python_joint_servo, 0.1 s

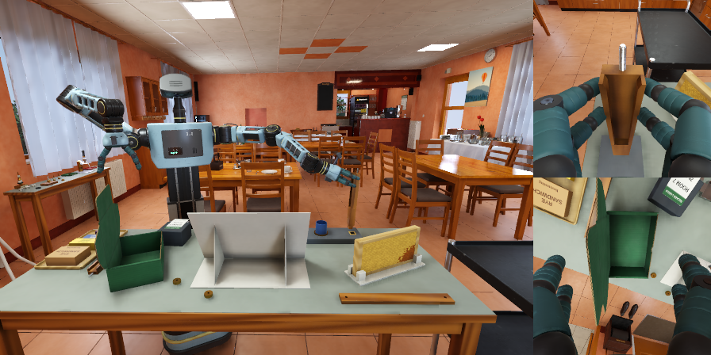R joints -13 133 26 117 -49 78 127, 396 -261 400, 0 0 -100, 0 100 0, 112, tips 19 -66 131, 19 66 131, -19 66 131, -19 -66 131. L joints 95 56 -122 56 -146 56 11, 612 687 288, 37 84 -40, 91 -41 0, 31, tips 18 24 130, 19 -24 130, -19 -24 130, -19 24 130. Torso joints 811. Base. Camera 1515 -111 590, -90 37 -24, 38 92 -2
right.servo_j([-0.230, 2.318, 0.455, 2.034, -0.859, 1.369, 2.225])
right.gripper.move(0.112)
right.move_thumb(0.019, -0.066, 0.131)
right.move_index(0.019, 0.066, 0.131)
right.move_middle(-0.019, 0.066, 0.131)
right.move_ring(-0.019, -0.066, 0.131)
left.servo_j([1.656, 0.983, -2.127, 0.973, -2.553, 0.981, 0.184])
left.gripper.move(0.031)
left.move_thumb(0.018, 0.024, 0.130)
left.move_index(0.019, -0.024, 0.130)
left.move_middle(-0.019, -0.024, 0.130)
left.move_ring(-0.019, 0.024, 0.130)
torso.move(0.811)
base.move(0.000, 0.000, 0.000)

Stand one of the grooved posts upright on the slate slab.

left.servo_j([1.604, 0.958, -2.134, 0.923, -2.576, 0.944, 0.226])
left.gripper.move(0.017)
left.move_thumb(0.018, 0.002, 0.122)
left.move_index(0.019, 0.011, 0.113)
left.move_middle(-0.019, 0.011, 0.113)
left.move_ring(-0.019, -0.011, 0.113)
